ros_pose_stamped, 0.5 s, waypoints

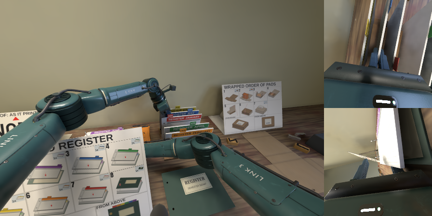R 492 306 46, 39 90 -19, -3 -20 -98, 56. L 591 -60 140, 7 -49 -87, -99 -13 0, 5. Base. Camera 119 -2 493, 84 -2 -54, -2 -100 0
right_pose: {position: {x: 0.4916, y: 0.3056, z: 0.0462}, orientation: {x: -0.760, y: 0.139, z: -0.144, w: 0.618}}
right_gripper: {position: 0.0563}
left_pose: {position: {x: 0.5910, y: -0.0602, z: 0.1397}, orientation: {x: 0.727, y: -0.637, z: 0.194, w: 0.168}}
left_gripper: {position: 0.0046}
base: {forward: 0.0000, left: 0.0000, turn_left: 0.000}

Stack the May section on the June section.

right_pose: {position: {x: 0.4802, y: 0.2906, z: 0.0458}, orientation: {x: -0.759, y: 0.139, z: -0.144, w: 0.619}}
right_gripper: {position: 0.0562}
left_pose: {position: {x: 0.5911, y: -0.0595, z: 0.1625}, orientation: {x: 0.726, y: -0.638, z: 0.194, w: 0.168}}
left_gripper: {position: 0.0000}
base: {forward: 0.0001, left: 0.0001, turn_left: 0.000}
